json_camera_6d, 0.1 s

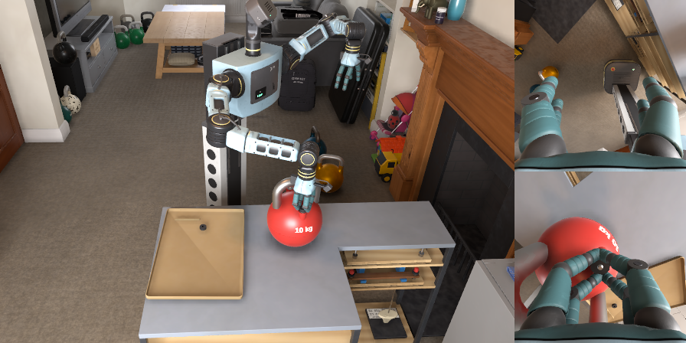R 162 126 1538, -2 83 56, -43 50 -75, 0, tips 19 -4 129, 19 2 130, -19 5 131, -19 -1 129. L 394 -391 1906, -2 83 56, -60 44 -67, 112, tips 19 66 131, 19 -66 131, -19 -66 131, -19 66 131. Base. Camera 1158, 2 -83 -56
{"right": {"position": [0.162, 0.126, 1.538], "rotation": [0.901, 0.258, -0.350, -0.434, 0.496, -0.752], "gripper": 0.000, "thumb": [0.019, -0.004, 0.129], "index": [0.019, 0.002, 0.130], "middle": [-0.019, 0.005, 0.131], "ring": [-0.019, -0.001, 0.129]}, "left": {"position": [0.394, -0.391, 1.906], "rotation": [0.803, 0.347, -0.485, -0.596, 0.439, -0.672], "gripper": 0.112, "thumb": [0.019, 0.066, 0.131], "index": [0.019, -0.066, 0.131], "middle": [-0.019, -0.066, 0.131], "ring": [-0.019, 0.066, 0.131]}, "base": [0.000, 0.000, 0.000]}

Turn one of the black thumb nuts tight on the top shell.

{"right": {"position": [0.161, 0.125, 1.536], "rotation": [0.488, 0.497, -0.717, -0.872, 0.259, -0.415], "gripper": 0.000, "thumb": [0.018, 0.018, 0.114], "index": [0.019, -0.030, 0.102], "middle": [-0.019, -0.031, 0.103], "ring": [-0.019, 0.031, 0.103]}, "left": {"position": [0.394, -0.391, 1.906], "rotation": [0.803, 0.347, -0.485, -0.596, 0.440, -0.672], "gripper": 0.112, "thumb": [0.019, 0.066, 0.131], "index": [0.019, -0.066, 0.131], "middle": [-0.019, -0.066, 0.131], "ring": [-0.019, 0.066, 0.131]}, "base": [0.000, 0.000, -0.001]}
